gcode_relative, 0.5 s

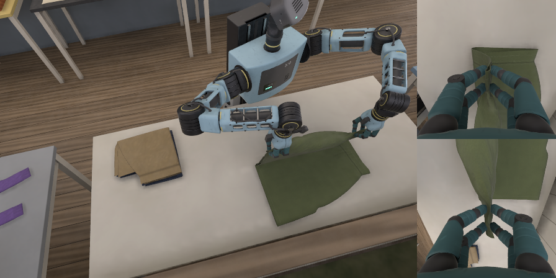R 385 -233 236, -6 2 -100, 94 -32 -7, 2, tips 18 -5 131, 19 13 131, -19 12 131, -19 -5 131. L 486 166 146, -11 4 -99, 94 -32 -11, 1, tips 19 12 130, 19 -5 132, -19 -6 132, -19 11 131. Base. Camera 658 -642 1041, -47 24 -85, 53 85 -6

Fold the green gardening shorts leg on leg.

T1 G91 G1 X53.5 Y-18.4 Z-35.7 A0.6 B1.9 C-0.1 S0.0
T2 G91 G1 X32.1 Y-11.0 Z-19.7 A1.4 B3.4 C0.2 S0.0
